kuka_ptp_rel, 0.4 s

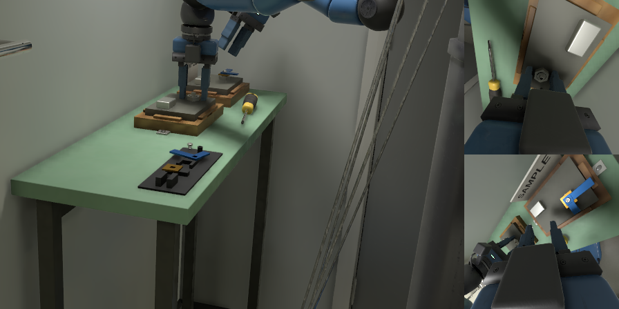R joints 42 -11 118 25 -92 7, 391 -369 135, 45 16 -88, -59 -68 -43, 35. L joints -46 31 55 0 -86 135, 448 -167 56, 0 0 -100, 100 -2 0, 38. Torso joints 820. Base. Camera 275 1188 376, 5 -95 -32, -99 -8 6

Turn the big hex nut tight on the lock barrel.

L: PTP_REL {A1 0.11, A2 -0.11, A3 0.03, A4 0.26, A5 0.20, A6 0.49}
L: GRIP(18.0)
